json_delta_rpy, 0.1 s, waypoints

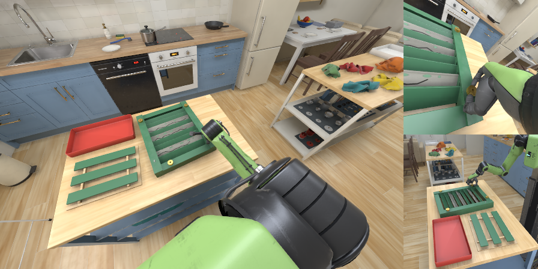R 454 -327 52, 0 0 -100, 75 -66 0, 13, tips 17 28 106, 18 68 107, 6 43 72, -10 41 64. Base. Head -35 52. Camera 112 -43 650, 51 -35 -79, -57 -82 0

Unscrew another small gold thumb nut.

{"arm": {"position": {"x": -0.4, "y": -0.3, "z": 0.1}, "rotation": {"roll": 0.0, "pitch": 0.0, "yaw": -0.7}, "grip": 0.00, "thumb": {"thumb_x": 0.0, "thumb_y": 7.0, "thumb_z": -1.0}, "index": {"index_x": 0.9, "index_y": -8.4, "index_z": -1.1}, "middle": {"middle_x": 0.0, "middle_y": 0.0, "middle_z": -0.3}, "ring": {"ring_x": 0.0, "ring_y": 0.0, "ring_z": -0.6}}, "head": {"pan": 0.1, "tilt": 0.0}}
